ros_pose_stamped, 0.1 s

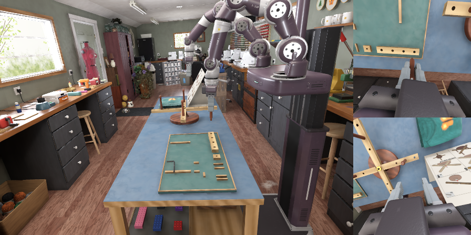R 479 -391 285, 7 -1 -100, -10 -99 1, 51. L 373 86 171, 4 0 -100, -12 -99 -1, 15. Base. Camera 466 1061 484, 8 -94 -34, -100 -6 -7
right_pose: {position: {x: 0.4788, y: -0.3912, z: 0.2848}, orientation: {x: 0.998, y: -0.050, z: 0.034, w: 0.005}}
right_gripper: {position: 0.0505}
left_pose: {position: {x: 0.3727, y: 0.0861, z: 0.1714}, orientation: {x: -0.998, y: 0.061, z: -0.019, w: 0.002}}
left_gripper: {position: 0.0148}
base: {forward: 0.0000, left: 0.0000, turn_left: 0.000}

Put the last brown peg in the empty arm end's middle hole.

right_pose: {position: {x: 0.4408, y: -0.4211, z: 0.2986}, orientation: {x: 0.990, y: -0.133, z: 0.055, w: 0.010}}
left_pose: {position: {x: 0.3723, y: 0.0225, z: 0.1898}, orientation: {x: -0.996, y: 0.091, z: -0.013, w: -0.005}}
left_gripper: {position: 0.0000}
base: {forward: -0.0001, left: 0.0001, turn_left: 0.000}
